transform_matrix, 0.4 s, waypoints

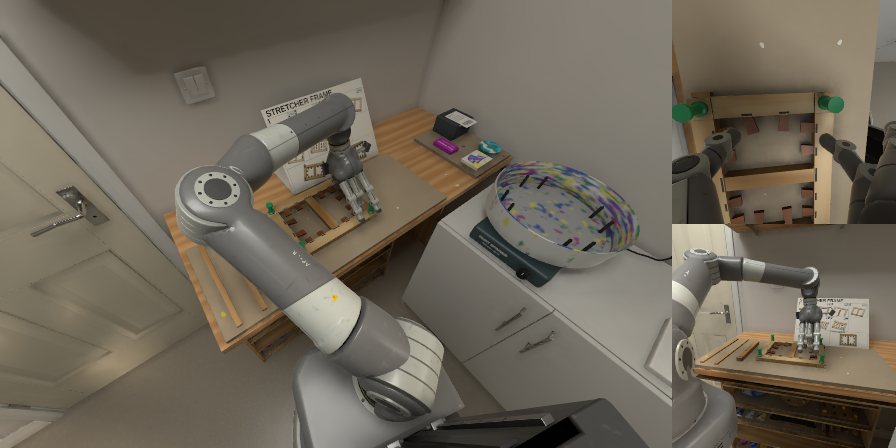R 577 -122 82, -6 -14 -99, -98 -18 9, 106, tips 0 -70 176, 30 124 157, 0 59 178, -30 125 157. Camera 11 130 691, 59 -22 -78, -35 -94 0
matrix: 0.192 -0.979 -0.063 0.577 -0.974 -0.182 -0.138 -0.122 0.124 0.088 -0.988 0.082; gripper: 0.106; thumb: 0.000 -0.070 0.176; index: 0.030 0.124 0.157; middle: 0.000 0.059 0.178; ring: -0.030 0.125 0.157

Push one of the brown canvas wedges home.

matrix: 0.205 -0.978 -0.050 0.579 -0.972 -0.197 -0.128 -0.118 0.116 0.075 -0.990 0.078; gripper: 0.075; thumb: 0.000 -0.057 0.176; middle: 0.000 0.040 0.178; ring: -0.030 0.124 0.157
